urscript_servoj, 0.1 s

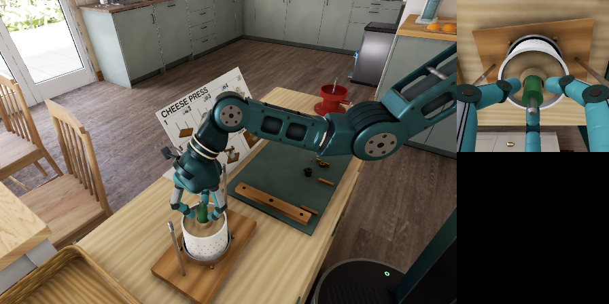R joints -2 37 70 18 -70 155, 642 55 163, 2 2 -100, -89 -46 -2, 35, tips 0 -26 152, 23 13 152, -22 13 152. Torso joints 743. Base. Camera 542 436 626, 7 -79 -61, -100 -7 -3
servoj([-0.0386, 0.6536, 1.2190, 0.3081, -1.2202, 2.6978])
rq_move(195)
set_thumb([0.000, -0.026, 0.152])
set_index([0.023, 0.013, 0.152])
set_middle([-0.022, 0.013, 0.152])
set_torso([0.743])
set_base([0.000, 0.000, 0.0000])

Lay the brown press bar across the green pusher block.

servoj([-0.0387, 0.6635, 1.2697, 0.3020, -1.2777, 2.7171])
rq_move(169)
set_thumb([0.000, -0.035, 0.152])
set_index([0.030, 0.018, 0.152])
set_middle([-0.031, 0.017, 0.153])
set_base([0.000, 0.000, -0.0002])
